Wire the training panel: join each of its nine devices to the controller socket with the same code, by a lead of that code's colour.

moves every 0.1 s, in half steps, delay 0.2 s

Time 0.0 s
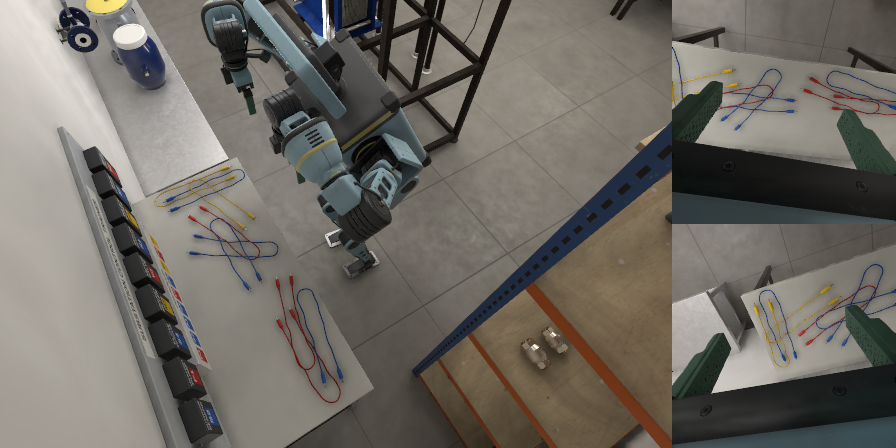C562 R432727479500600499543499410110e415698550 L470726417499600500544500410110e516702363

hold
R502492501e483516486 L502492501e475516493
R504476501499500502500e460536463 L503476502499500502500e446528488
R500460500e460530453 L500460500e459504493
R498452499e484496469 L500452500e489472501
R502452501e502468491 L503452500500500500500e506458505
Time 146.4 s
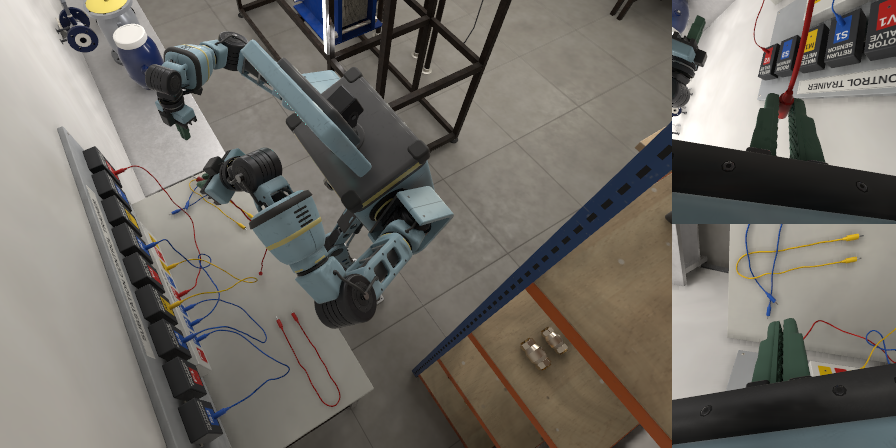C562 R381750463496600494583500444002e415725531 L424692378429564529464502407012e504697311

L423616513523452475500e436528536
L410604520527454478500e426532548
L401594528529454482500e423532559
L393582535529454490500e424534570
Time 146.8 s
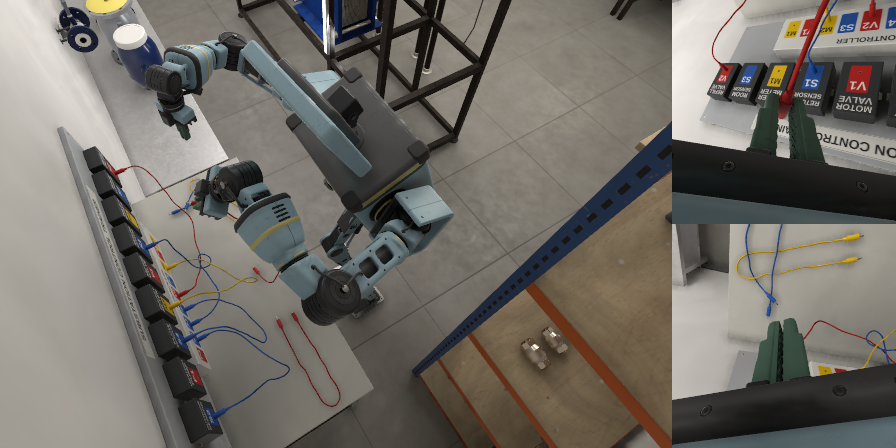C562 R381751463496600494583500444002e415725531 L411718379434574514498517402012e495702316

L390574543528454494500e427536580
L394582541525458497500e434542580
L406594535520464501500
L431610522514480501500
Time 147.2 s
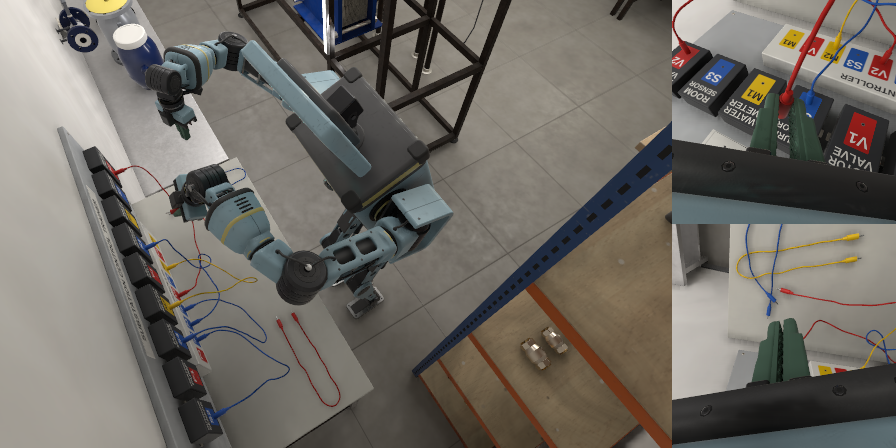C562 R381750463496600494583500444002e415725531 L392734385437577509528534410012e479709330

L456626511509494502500
L478636503506500502500e486574502
L492638501e495570496
L502638501e497572498
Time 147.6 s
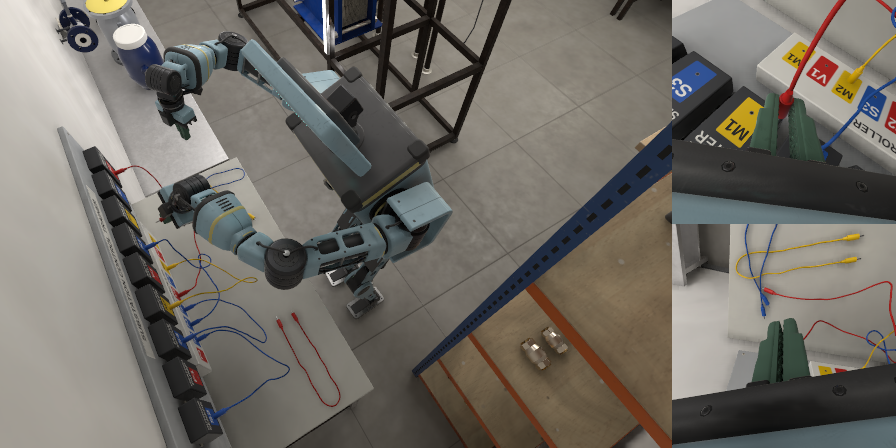C562 R381750463496600494583500444002e415725531 L373760392436577507546545423012e470723341

L505632504e498570503
L498618499e497564510
L488590493
L480552487
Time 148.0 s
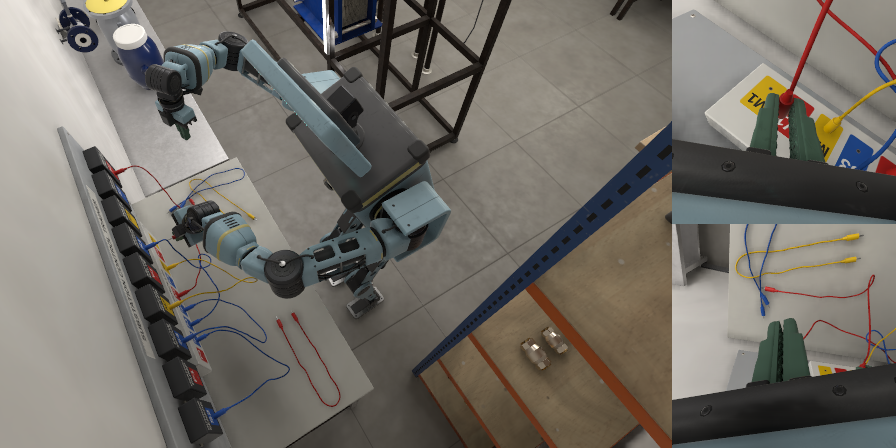C562 R381750463496600494583500444002e415725531 L373785392436576508545546424012e469738341

L478524485
L485506490
hold
hold
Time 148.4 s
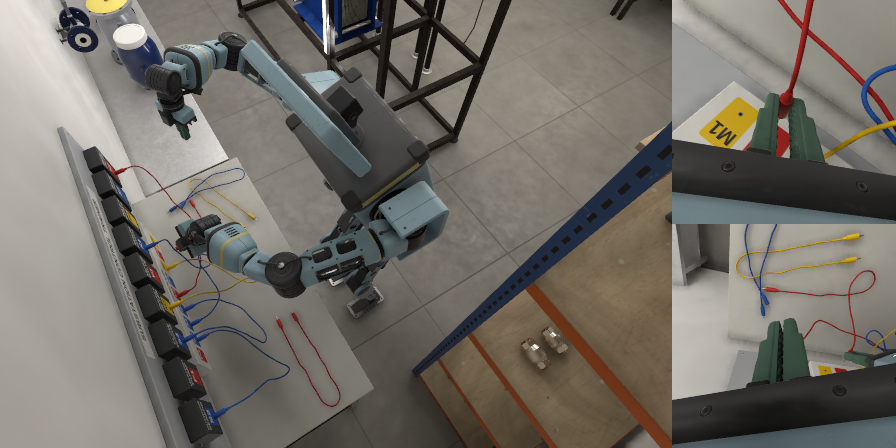C562 R381750463496600494583500444002e415725531 L370802390436576508545546423012e468746345

hold
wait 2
L500498500
hold
hold
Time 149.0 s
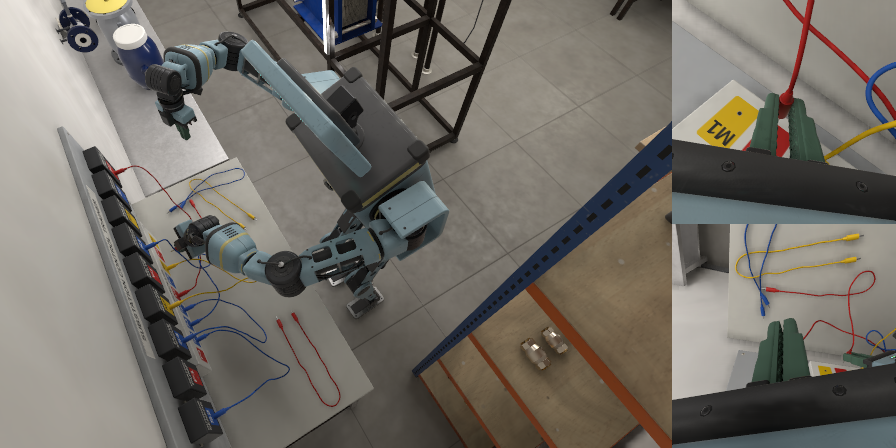C562 R381750463496600494583500444002e415725531 L368802389436576508545546423012e468746345

hold
L496494492
L491488485
L487486482
L485488483
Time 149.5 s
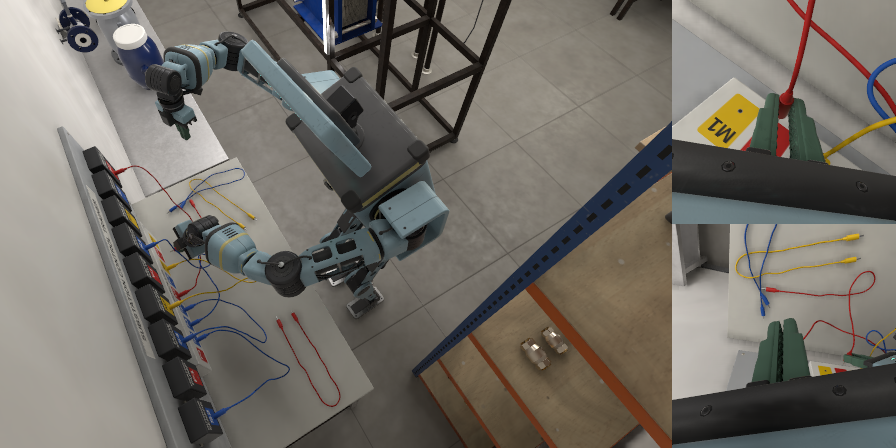C562 R381750463496600494583500444002e415725531 L368802389436576508545546423012e468746345

L484494485
L484498488
L485502490
L485500493
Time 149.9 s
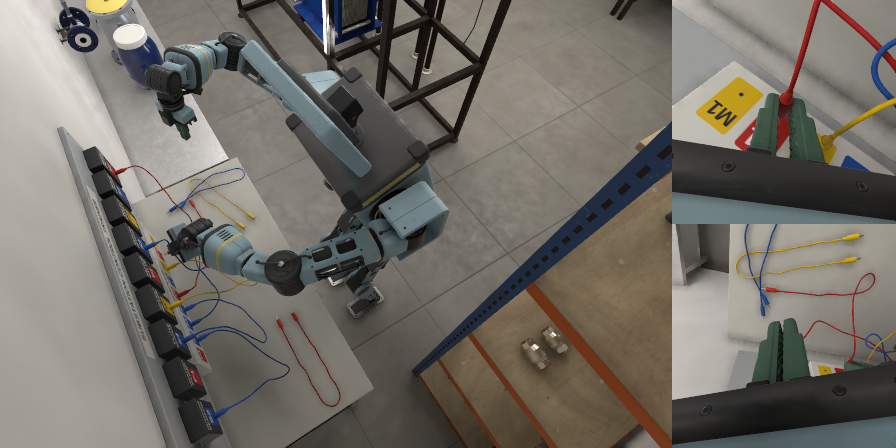C562 R381750463496600494583500444002e415725531 L365799385436576508545546424012e468746345

L487500494
L486500492
L486500489
L484500488
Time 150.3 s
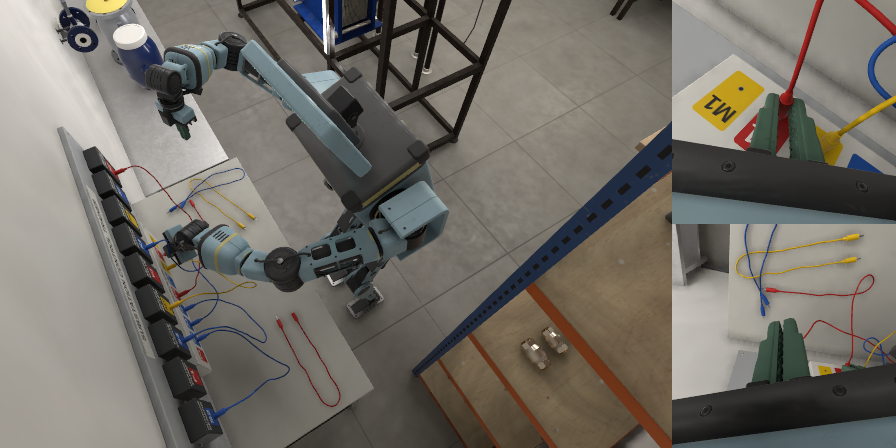C562 R381750463496600494583500444002e415725531 L362799383436577508545546423012e467746348

L482500488499498502500
L480502487
L483502486
hold
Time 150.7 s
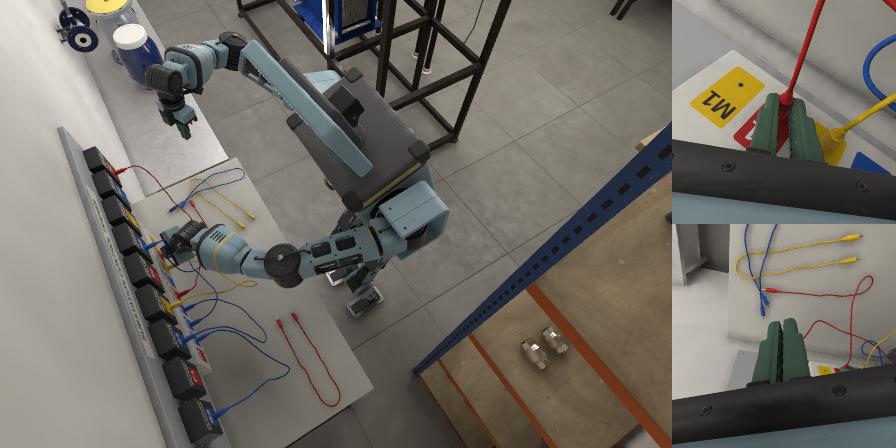C562 R381750463496600494583500444002e415725531 L360799382437577508546545424012e466747351

hold
R495516496497500500500 L492500494
R492532494495504503500 L497500495500498503512
R490552490492520507500 L498500496
R492566488488540508500 L500500500499500502500
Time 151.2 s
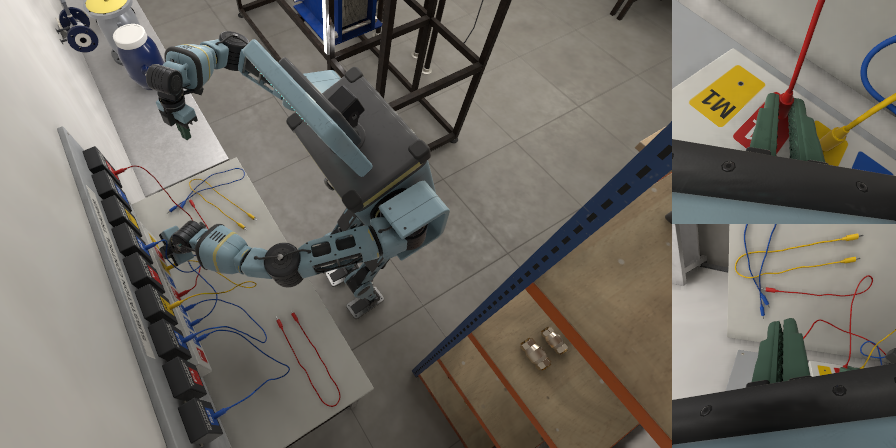C562 R381751463496600493583500444002e416725531 L360799382437577508546546424012e466747351

R490576490488558511500 L506494502e502488491
R489580491489570514500 L513484500
R487582490490576515500 L524466499
R487582490492576517500 L533444506
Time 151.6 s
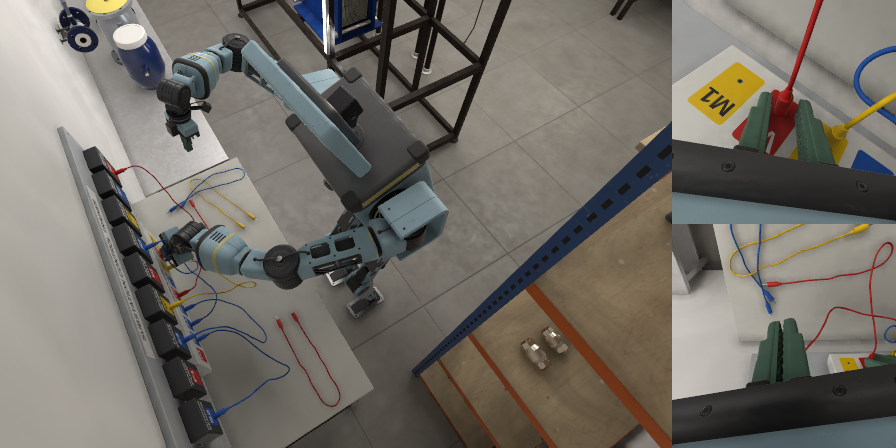C562 R379765461487598488565500424002e418730535 L360799382436576507545546423024e466746350

R486580492495576516500 L538414520
R488582496498578516500e477514471 L538392533e509430476
R490580497500578516500e468514460 L531376532e506422489
R491580498502578517500e464522449 L524376521e507426495
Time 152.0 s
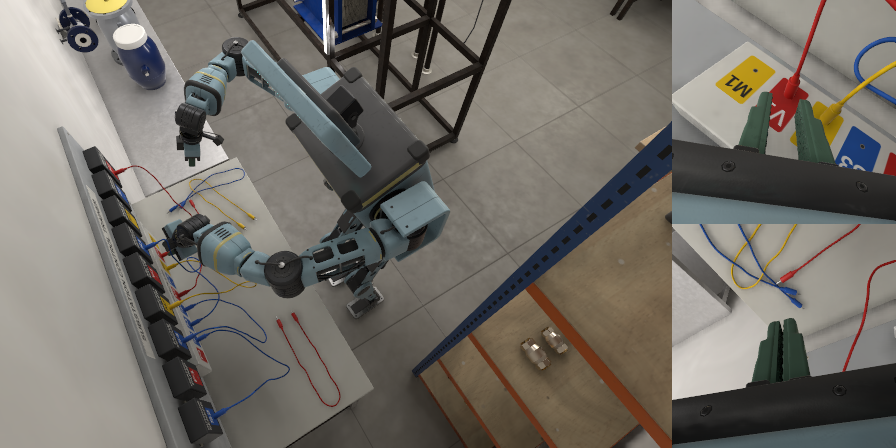C562 R376782458470595496515500401002e417734534 L367787383436576507545546424024e468739342

R491582498503578515500e462530439 L531396496499502494500
R494582498506578515500e460532428 L546416470498504493500
R497582498508578512500 L573438443496506489500
R497584498508572509500 L593456421497508485483
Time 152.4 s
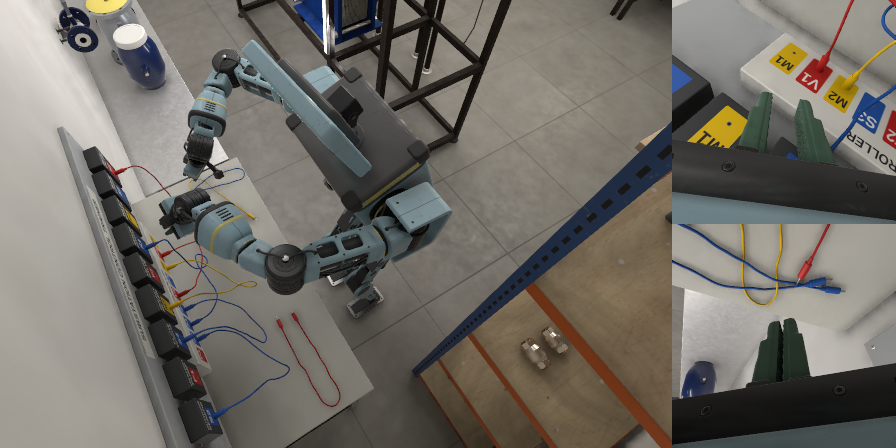C562 R374800458462591517458500409002e410739524 L373762387436577507546545423024e470723339

R487582490505550507500 L604468411495514483500e571480408
R475576483502526504522 L609478408494520482500e578484411
R457552474 L612486407492522481500e583490418
R446528468500502500500 L612492407492520481500e588498424
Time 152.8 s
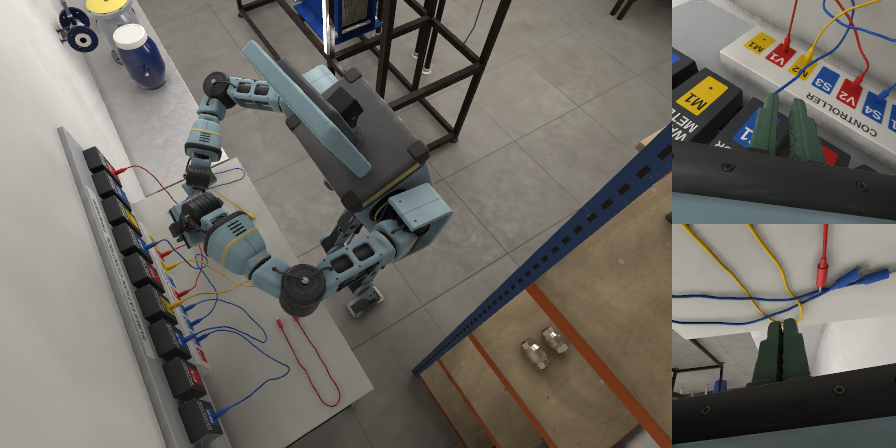C562 R373816457470587538422500438002e404748508 L389752375443582508546540420013e482717321

R452510470 L611494405492520481500e589502433
R469502481 L611496405492520481500e594504439
R486500492 L611500405492520481500e592508448
L611498405492520481500e593506457
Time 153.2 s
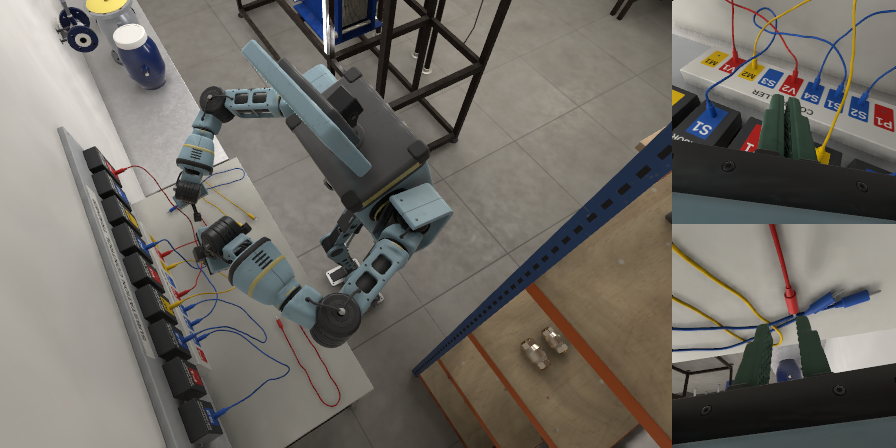C562 R362825451472587541417500444024e401752498 L415749353457590511537528411003e501715305

L610504403491520480500e597510462
R500500500 L610502403489518481500e596510469
L611502402489518481500e595510476
L611506402489518481500
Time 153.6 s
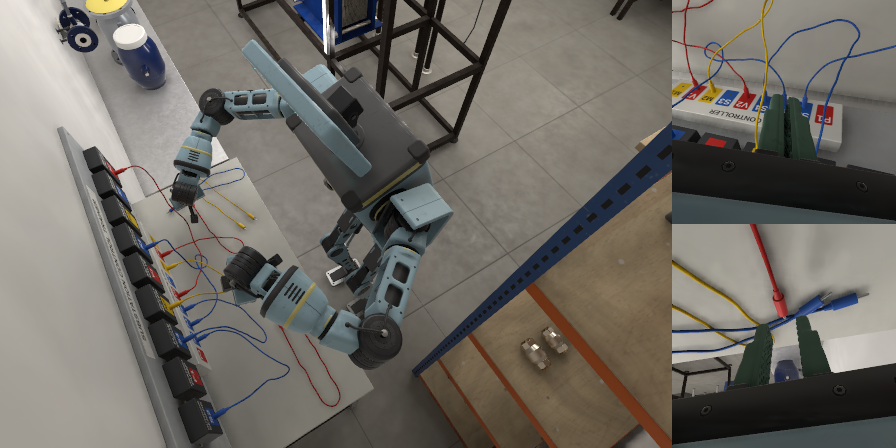C562 R361826450472587541418500443024e401752496 L436749335469594511528520406003e522717295

L608504402488518483500
L607508404488516483500
L593504415488512486500
L577504428492508488500
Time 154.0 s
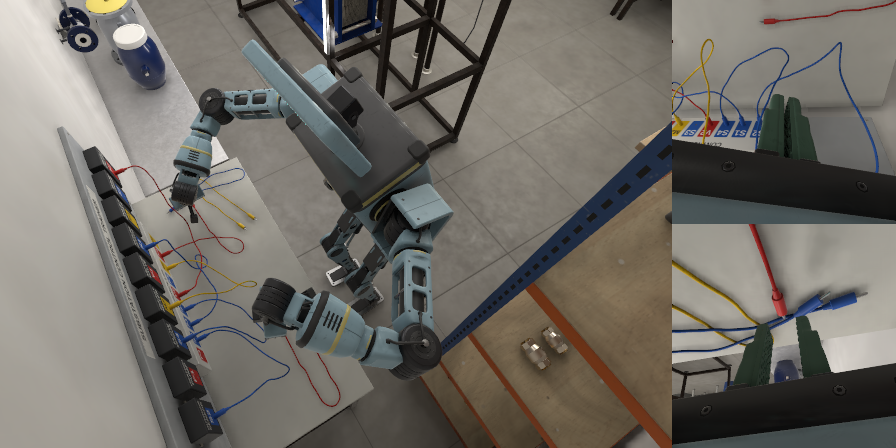C562 R361826450472587541418500443024e401752496 L462749312484598506516509402003e542720291

L555504450495504491500
L535504469495500493500
L515502484
hold
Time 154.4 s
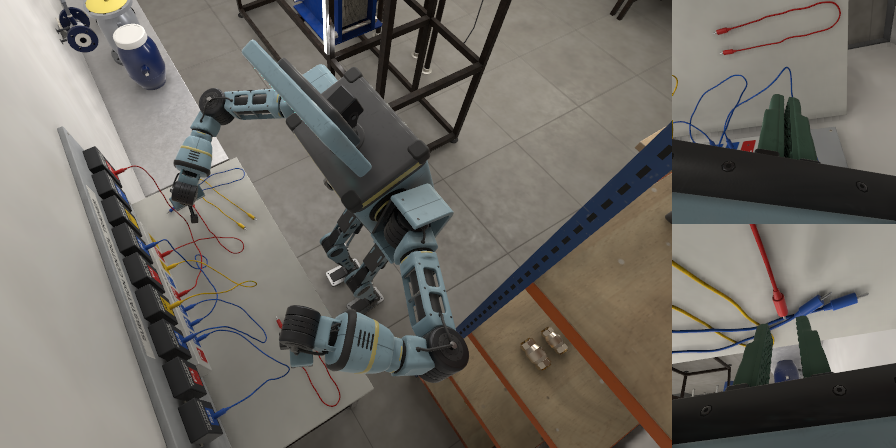C562 R361826450472587541418500443024e401752496 L479750298492600501510502401003e555724290

hold
hold
hold
R498508503
R495516509
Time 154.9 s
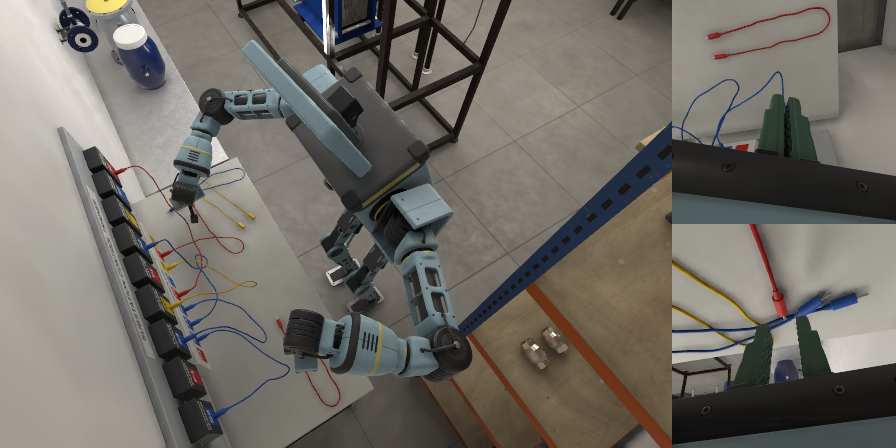C562 R361826450472587541418500443024e401752496 L481750296493600499510500401003e556724290

R494526513500502500500
R493532515500504500500
R494536513
R495532509
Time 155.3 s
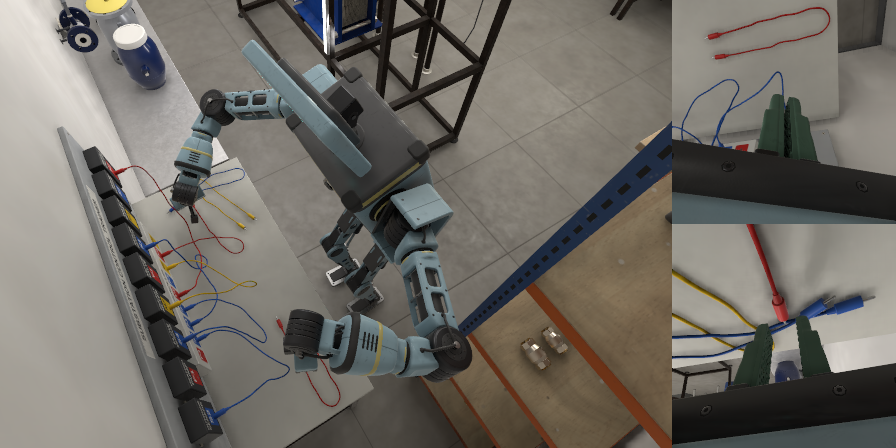C562 R360830452472587541417500444024e401753497 L481750296493600499510500401003e556724290

R498526503
R499520502
hold
R502504501
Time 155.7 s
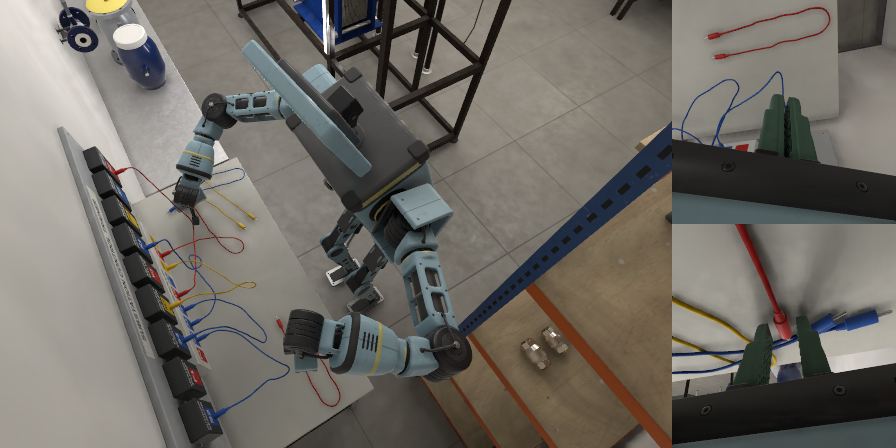C562 R359836453472587541417500445024e402756496 L481750296493600499510500401003e556724290

R502504501500500500476
hold
hold
hold
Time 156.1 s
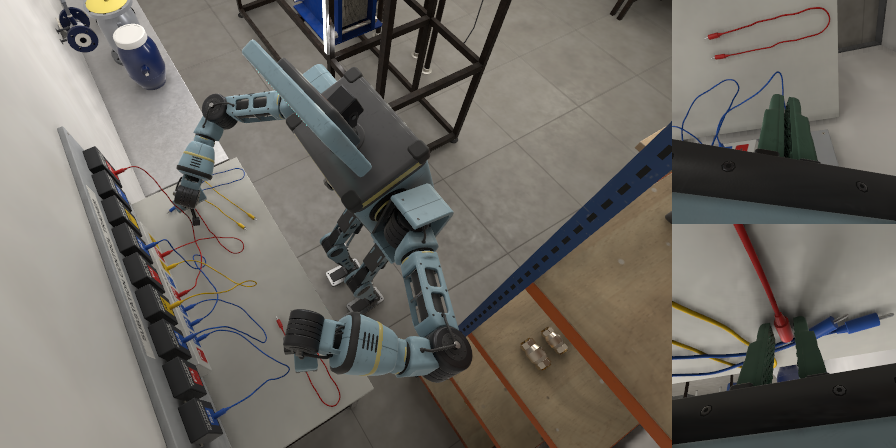C562 R359836453472587541417500445013e402757496 L481750296493600499510500401003e556724290

hold
hold
R507502488
R516494477
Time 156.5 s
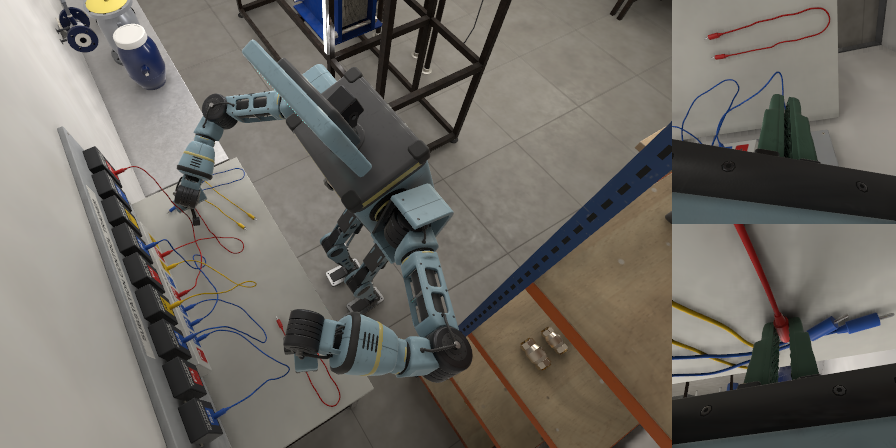C562 R359836454472587541417500445011e402757496 L481750296493600499510500401003e556724290

R523472465e494486485
R526452470
R542450492
R557460522501498498500
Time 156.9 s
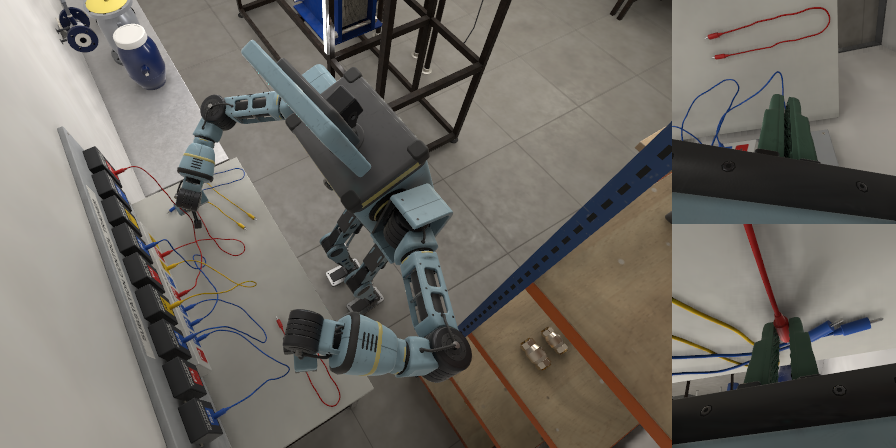C562 R362832448472587541417499445011e402756494 L481750296493600499510500401003e556724290

R561460539501490498500
R558456533500480500500
R540438511500472500500e506464543
R521418481501464498500e498456519
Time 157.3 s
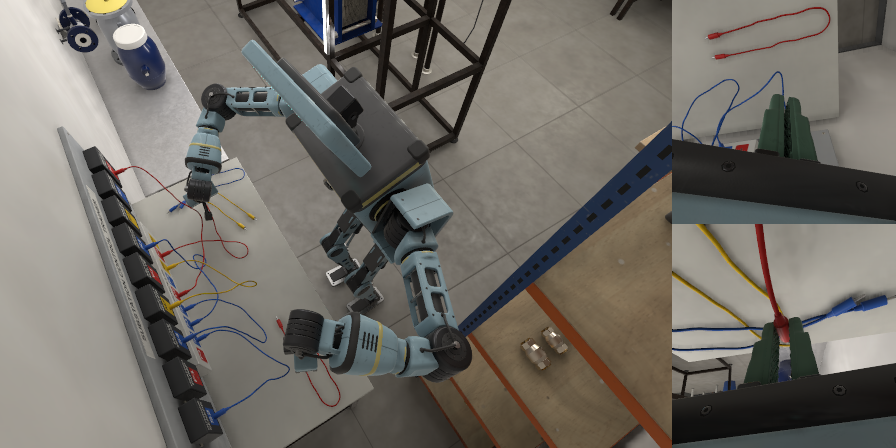C562 R374823453470587540420500440011e402752502 L481750296493600500510500401003e556724290

R515408443501458498500e490458490 Le502494501
R520408414500452497500e486466463
R528410397498450499500e484462446
R535418392500448500500e483464438
